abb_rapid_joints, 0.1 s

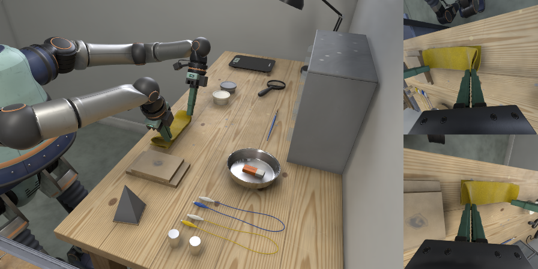R joints 97 -8 -97 60 -69 63 -114, 468 179 922, 0 43 -90, 3 90 43, 2. L joints 65 60 -48 78 98 -100 16, 472 349 922, -1 -42 -91, 3 91 -42, 3. Torso joints 283. Camera 831 -493 1461, -28 77 -57, 93 36 2
T_ROB_R: MoveAbsJ [96.9,-7.7,-97.0,59.9,-69.4,63.4,-114.0], vmax, fine, tool0;
T_ROB_R: g_MoveTo 2.5;
T_ROB_L: MoveAbsJ [65.2,60.2,-48.4,78.3,98.5,-100.5,15.6], vmax, fine, tool0;
T_ROB_L: g_MoveTo 2.5;
Set_torso [282.8];

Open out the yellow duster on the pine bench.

T_ROB_R: MoveAbsJ [97.1,-8.0,-96.7,58.9,-69.1,64.0,-114.8], vmax, fine, tool0;
T_ROB_R: g_MoveTo 1.6;
T_ROB_L: MoveAbsJ [65.9,59.5,-48.5,77.4,98.2,-101.1,15.6], vmax, fine, tool0;
T_ROB_L: g_MoveTo 2.1;
